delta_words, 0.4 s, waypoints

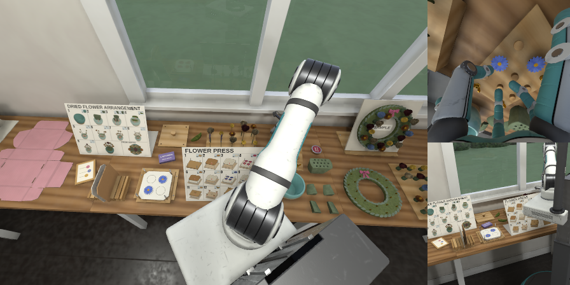R 376 860 623, -4 100 -4, 92 3 -38, 42, tips 0 -29 147, 112 -37 129, 17 24 147, -17 24 146, -113 -37 129. Base. Camera 943, 0 82 57, 100 0 0

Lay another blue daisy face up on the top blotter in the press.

R left 8 down 22 away 10 tipaway 2 ccw 2 tipright 2 close 1t500499500i500500500m499500500r500500500l500500500 B500500500
